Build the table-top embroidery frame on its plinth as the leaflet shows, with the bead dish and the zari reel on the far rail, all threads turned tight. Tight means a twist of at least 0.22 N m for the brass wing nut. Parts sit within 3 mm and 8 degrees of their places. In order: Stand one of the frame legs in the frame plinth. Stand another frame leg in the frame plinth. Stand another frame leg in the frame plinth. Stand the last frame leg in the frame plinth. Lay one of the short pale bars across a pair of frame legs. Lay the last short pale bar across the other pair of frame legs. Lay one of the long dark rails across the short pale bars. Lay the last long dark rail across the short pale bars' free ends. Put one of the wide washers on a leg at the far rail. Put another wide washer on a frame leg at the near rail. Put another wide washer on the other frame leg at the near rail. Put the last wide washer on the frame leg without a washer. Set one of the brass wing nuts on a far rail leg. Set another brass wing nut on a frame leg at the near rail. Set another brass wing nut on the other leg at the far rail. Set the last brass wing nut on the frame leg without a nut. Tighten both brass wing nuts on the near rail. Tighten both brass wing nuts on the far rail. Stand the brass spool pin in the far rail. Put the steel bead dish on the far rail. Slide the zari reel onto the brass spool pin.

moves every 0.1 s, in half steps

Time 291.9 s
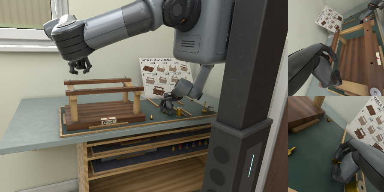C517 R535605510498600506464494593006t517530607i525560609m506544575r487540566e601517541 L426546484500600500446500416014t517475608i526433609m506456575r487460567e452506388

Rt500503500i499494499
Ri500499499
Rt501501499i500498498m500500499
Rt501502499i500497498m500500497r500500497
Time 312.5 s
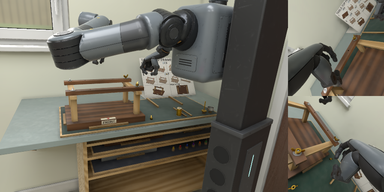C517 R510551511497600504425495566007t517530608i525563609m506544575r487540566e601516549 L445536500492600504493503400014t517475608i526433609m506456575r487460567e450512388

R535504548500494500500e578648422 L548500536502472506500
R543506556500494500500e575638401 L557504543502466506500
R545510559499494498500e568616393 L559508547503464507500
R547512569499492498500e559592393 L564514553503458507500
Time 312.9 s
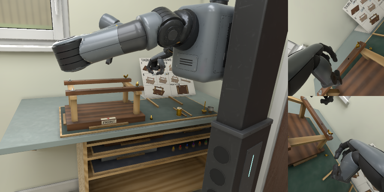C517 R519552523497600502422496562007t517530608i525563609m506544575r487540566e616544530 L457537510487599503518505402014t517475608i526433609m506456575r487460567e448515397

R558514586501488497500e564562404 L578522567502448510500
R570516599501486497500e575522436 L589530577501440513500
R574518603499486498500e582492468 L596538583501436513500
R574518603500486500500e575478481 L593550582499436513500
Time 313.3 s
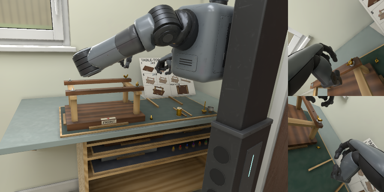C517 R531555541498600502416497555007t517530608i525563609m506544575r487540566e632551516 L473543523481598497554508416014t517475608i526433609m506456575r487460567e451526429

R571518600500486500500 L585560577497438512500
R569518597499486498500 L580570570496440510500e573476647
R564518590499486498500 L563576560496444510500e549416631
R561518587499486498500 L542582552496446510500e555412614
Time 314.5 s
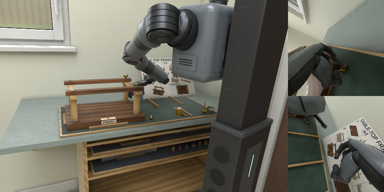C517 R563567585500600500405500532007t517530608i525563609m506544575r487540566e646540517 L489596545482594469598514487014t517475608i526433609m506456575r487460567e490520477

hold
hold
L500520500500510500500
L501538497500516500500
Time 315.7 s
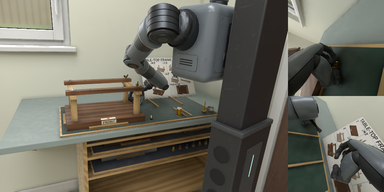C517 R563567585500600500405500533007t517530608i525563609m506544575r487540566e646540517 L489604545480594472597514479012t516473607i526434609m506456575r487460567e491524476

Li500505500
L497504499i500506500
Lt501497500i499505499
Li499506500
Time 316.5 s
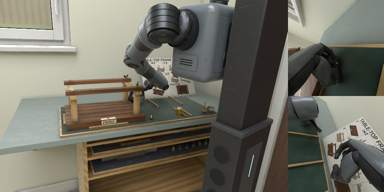C517 R563567585500600500405500533007t517530608i525563609m506544575r487540566e646540517 L489604545480594472597514479004t516471607i525444609m506456575r487460567e491524476

Lt502497499m500500497r500500497
Lt502496499i500504498m500500497r500500497
Lt501496499m500500497r500500497
Lm500500497r500500497
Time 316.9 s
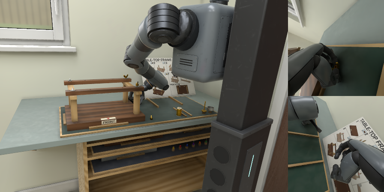C517 R563567585500600500405500533007t517530608i525563609m506544575r487540566e646540517 L489604545480594472597514479003t516470607i525445609m506456571r487460563e491524476

Li500504498m500500497r500500497
Lm500500497r500500497
L497496499
L497490499m500500497r500499498
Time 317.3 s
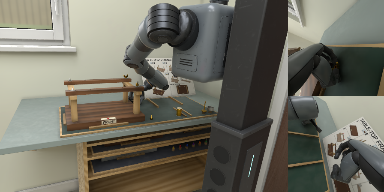C517 R563567585500600500405500533007t517530608i525563609m506544575r487540566e646540517 L489603544480594471597514479003t516470607i525445609m506456567r487460559e491524476

L497482499
L500476500t501498500i500503499m500500499r500499500
L508464503m500500501r500499501e490478507
L516450506m500500502r500500502e491472510
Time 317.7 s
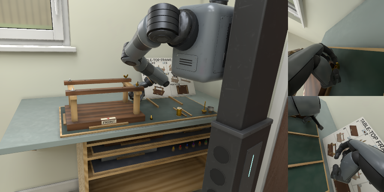C517 R563567585500600500405500533007t517530608i525563609m506544575r487540566e646540517 L490598545480594472597514479003t517470608i525445609m506456566r487459559e488521476

L523424508t501497499m500500502e485464511
L525400509e481452510
L515382505500502500500e472420516
L497374497e461382510
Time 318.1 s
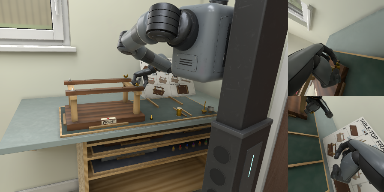C517 R563567585500600500405500533007t517530608i525563609m506544575r487540566e646540517 L494575546479594473596515478004t517470608i525445609m506456568r487459560e483510479

L471378482500504500500e452360499
Re498500501 L449386472497504499500t501496498e453352481
L427398461497504499500t501495498i500505498m500500499r500500499e451360462
L411412455497504499500r500499499e443394442
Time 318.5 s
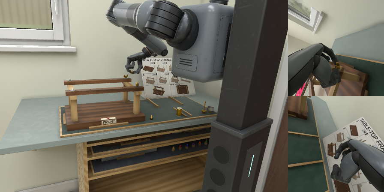C517 R563567585500600500405500533007t517530608i525563609m506544575r487540566e646540517 L482552540478594474595515474003t517470607i525445610m506456567r487459560e473480475

L400426449497504499500t500495499m500500498r500499498e434426426
L394440445497504499500
L390454445500506500500
L387462444500506500500
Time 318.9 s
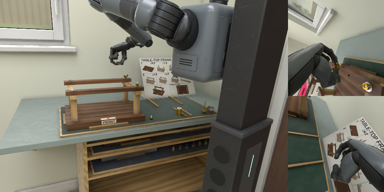C517 R563567585500600500405500533007t517530608i525563609m506544575r487540566e646540517 L459540528477594475594515470003t516469608i525445610m506456566r487458558e459468457

L386472442498506501500e455476408
L384482441498504501500e458490407
L384492442500504500500
L384502442500506500500
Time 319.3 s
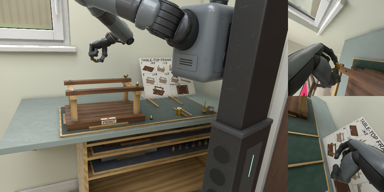C517 R563567585499600500405500533007t517530608i525563609m506544575r487540566e646540517 L437536518476594475593515467003t516469608i525445610m506456566r487458558e449465437

L386514442500506500500
L389526443500504500500
L398544450501506502500e488518446
L415560458e492520465
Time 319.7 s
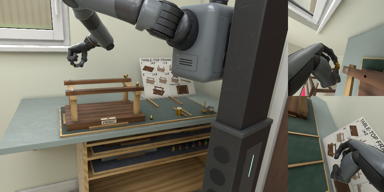C517 R563567585500600500405500533007t517530608i525563609m506544575r487540566e646540517 L411544505475594476592515463003t516469608i525445610m506456566r487458558e445469422

L447564472501504502500e493522483
L475556487
L492532497
L499512498500500500500t502497499i500504498
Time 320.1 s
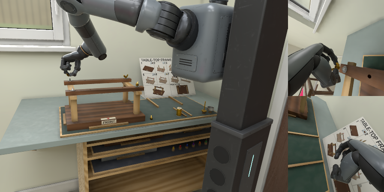C517 R563567585500600500405500533007t517530608i525563609m506544575r487540566e646540517 L405553502474594476591515462003t516469608i525445610m506456566r487458558e444473420

Lm500500501r500500501
Lt501497499m500500502r500501502
L500500500502500499500
L501508502507502501500
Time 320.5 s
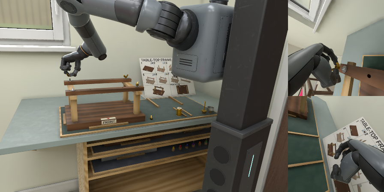C517 R563567585500600500405500533007t517530608i525563609m506544575r487540566e646540517 L406553502475594477591515462003t516470608i525445610m506456568r487459560e444473420

L503518501512502503500
L504520498
L502518499
L501510502502500499500
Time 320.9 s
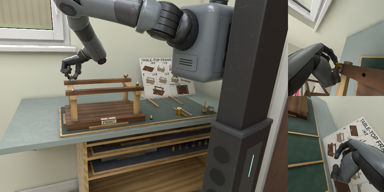C517 R563567585500600500405500533007t517530608i525563609m506544575r487540566e646540517 L406557502473595482591518462003t516470608i525445610m506456568r487459560e443475419

L500504500
hold
hold
L500502500
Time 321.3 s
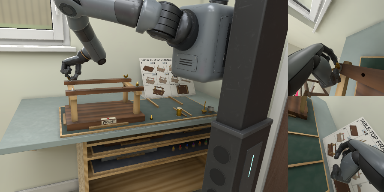C517 R563567585500600500405500533007t517530608i525563609m506544575r487540566e646540517 L406558502473595483591518462003t516470608i525445610m506456568r487459560e443475419

L500504500
L500504500
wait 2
Lt501498499i500502499
Lt500500501i500501500
Lt500501500i500499500
Lt500502500i500498500
Lt500502500i500497500
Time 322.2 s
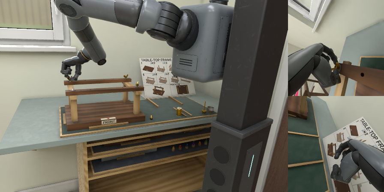C517 R563567585500600500405500533007t517530608i525563609m506544575r487540566e646540517 L406558503474595483591518462005t516471608i525443610m506456568r487459560e443476419

Lt500503500i500497500
Li500496500
Lt501500499i501495499m500500503r500501503
Lt501497500m500500505r500501505
Li500498499m500500505
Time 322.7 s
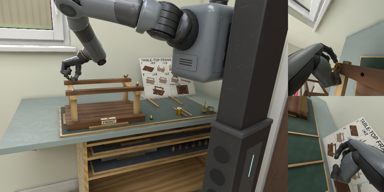C517 R563567585500600500405500533007t517530608i525563609m506544575r487540566e646540517 L406558502474595483591518462010t516473607i525437609m506456571r487460563e443476419

Lm500500504r500500503
hold
Lt501499500r500500501
L500484500t501502499i500498500
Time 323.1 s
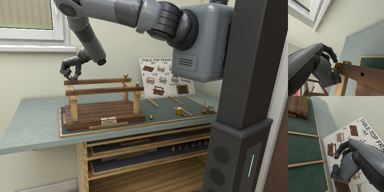C517 R563567585500600500405500533007t517530608i525563609m506544575r487540566e646540517 L406558502474595482591518462008t517471608i525437609m506456574r487460566e443476419

L500456500
L522436500t500502500
L560430498498498501500e508466488
L594440497497496499500e509466501
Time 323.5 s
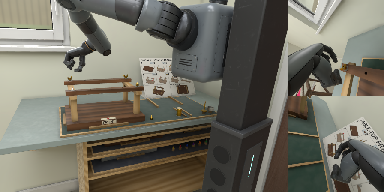C517 R563567585500600500405500533007t517530608i525563609m506544575r487540566e646540517 L414545502473595482591519463011t517473608i526435609m506456574r487460566e444471416

L617458498497494499500e507474512
L627478496497494499500e506482526
L631492497496496500500
L630500495496496500500
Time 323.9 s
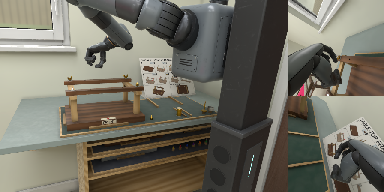C517 R563567585500600500405500533007t517530608i525563609m506544575r487540566e646540517 L441541501474594480592518465011t517473608i526435609m506456574r487460566e446467421

L632508494497494499500
L632514494497494499500e514500579
L632520494e526490593
L632526494497496499500e548468608
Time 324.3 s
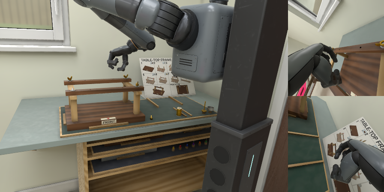C517 R563567585500600500405500533007t517530608i525563609m506544575r487540566e646540517 L469544499475594478593517468011t517473608i526435609m506456574r487460566e449466436

L631534490497496497500e573450617
L625540488497494499500e588454617
L621546488497494499500e595478612
L618558487497496499500e595506606
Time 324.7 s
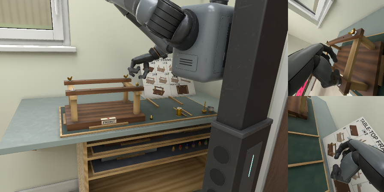C517 R563567585500600500405500533007t517530608i525563609m506544575r487540566e646540517 L493552497476594476594517471011t517473608i526435609m506456574r487460566e466458461

L610570484497496497500e585538594
L596584481497496497500e573562580
L579598477497496499500e561584568
L553608476499496498500e547590550
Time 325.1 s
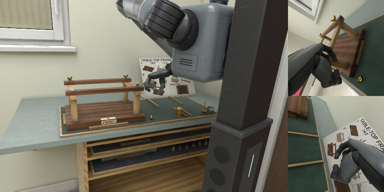C517 R563567585500600500405500533007t517530608i525563609m506544575r487540566e646540517 L515573492477593473595516474011t517473608i526435609m506456574r487460566e483470479

L524616475e523596529
L498608475499498498500
L483590479
L479560487
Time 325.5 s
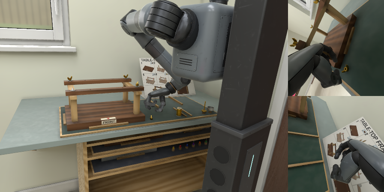C517 R563567585500600500405500533007t517530608i525563609m506544575r487540566e646540517 L515594488478593471596515475011t517473608i526435609m506456574r487460566e487488484

L489526494
hold
hold
hold
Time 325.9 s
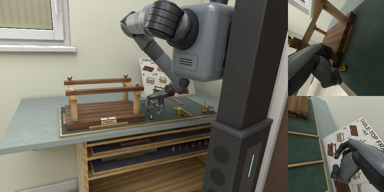C517 R563567585500600500405500533007t517530608i525563609m506544575r487540566e646540517 L514596487478593472596515475011t517473608i526435609m506456574r487460566e487490483

L499518498502502499500e494526496
L498538496502506499500e485548491
L498542496e484558487
L499532498e483550485
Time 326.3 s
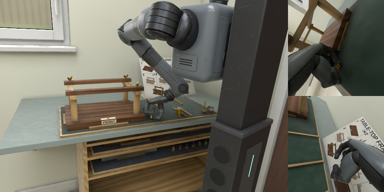C517 R563567585500600500405500533007t517530608i525563609m506544575r487540566e646540517 L514603487478594473595515473011t517473608i526435609m506456574r487460566e485498482

L500518500500500500500
hold
Lt501500501
hold
Lt501498501i500503500
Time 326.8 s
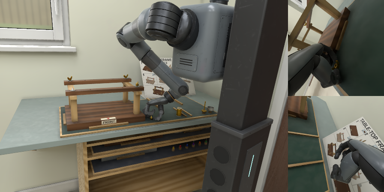C517 R563567585500600500405500533007t517530608i525563609m506544575r487540566e646540517 L514604487478594473595514473010t517472607i526435609m506456574r487460566e483502481

Lt501496501i500505500
hold
Li500505500
Li500505500
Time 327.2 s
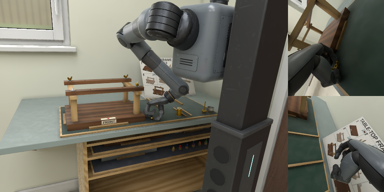C517 R563567585500600500405500533007t517530608i525563609m506544575r487540566e646540517 L514604487478594473595514473005t517470608i525441609m506456574r487460566e484502481

Lt501497500i500505500
Lt501496500i500503500
Lt501499499i500501499
Lt501497498i500503497m500500498r500500498
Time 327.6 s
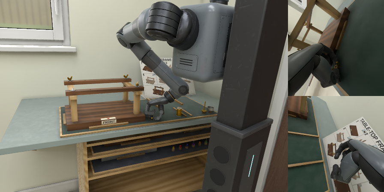C517 R563567585500600500405500533007t517530608i525563609m506544575r487540566e646540517 L514604487478594473595514473004t516470608i525443609m506456574r487460566e484502481

Li500503498m500500497r500500497
Lt501496499i499504499m500500497
Lm500500497r500500497
Lm500500497r500500497
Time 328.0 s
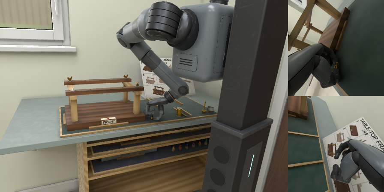C517 R563567585500600500405500533007t517530608i525563609m506544575r487540566e646540517 L514604487478594473595514473003t516469607i525445609m506456570r487460562e484502481

Lm500500497
Lm500500497r500500497
L497500499
L497494499m500500497r500499498
L497488499
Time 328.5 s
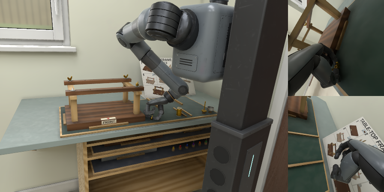C517 R563567585500600500405500533007t517530608i525563609m506544575r487540566e646540517 L514603487478594473595514473003t516469607i525445609m506456566r487460559e483502481

L500482500i500502498m500500499r500498500
L502478499i500502499m500500501r500499501
L508466503t501497499m500500502r500500502
L516450506m500500503
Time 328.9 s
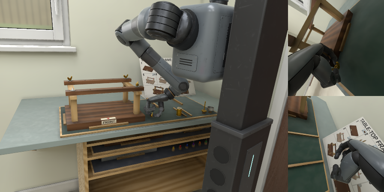C517 R563567585500600500405500533007t517530608i525563609m506544575r487540566e646540517 L514598487478594473595514473003t516469607i525444609m506456566r487458559e482498481

L522426510498494501500e497456503
Re498502501 L523402514500488500500e513420510
L513384510500480500500e522376506
L497376503498474501500i500503498e529348492
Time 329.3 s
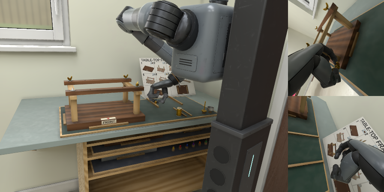C517 R563567585500600500405500533007t517530608i525563609m506544575r487540566e646540517 L518582489480594472597514478003t516469607i525444609m506456568r487459560e484481482

L472378495499466503500t501497499m500500499e519340468
L448386485500462500500t501496499i499504498e502352443
L424398475500458500500t501495499m500500498r500500499e474380422
L406412468498454501500r500499498e463404412
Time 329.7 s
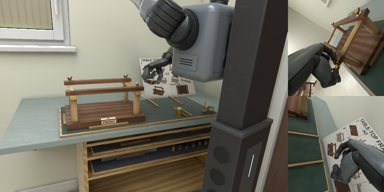C517 R563567585499600500405500533007t517530608i525563609m506544575r487540566e646540517 L509554487488594468599515507003t516469608i525444609m506456567r487459560e484451470

L394428465498452501500m500500498e458424407
L389440462500454500500i500505498e448448403
L385452460500454500500
L379462456498454501500
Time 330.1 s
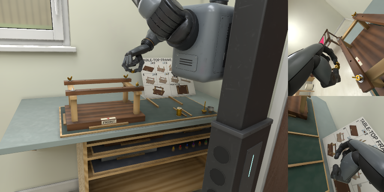C517 R563567585500600500405500533007t517530608i525563609m506544575r487540566e646540517 L489542480499594467593514535002t516469608i525444609m506456566r487458558e472439449

L374474453499454503500
L372482454499454503500
L374492453501456502500
L373502452501456502500e455532430
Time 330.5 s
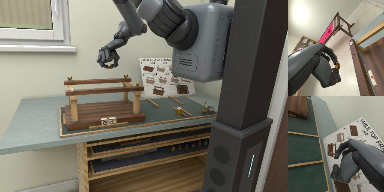C517 R563567585500600500405500533007t517530608i525563609m506544575r487540566e646540517 L460537470511594469573513567002t516469608i525444609m506456565r487458558e461441430

L375516451499456503500
L378530452499456503500
L391548457501458502500
L409562465501464502500e469554494
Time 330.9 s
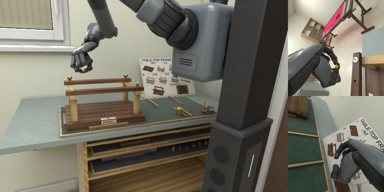C517 R563567585500600500405500533007t517530608i525563609m506544575r487540566e646540517 L438541462520594474551513585002t516469608i525444609m506456565r487458558e454449422

L442564477499476503500e473552503
L470556486499488503500e478544505
L489534494501494502500
hold
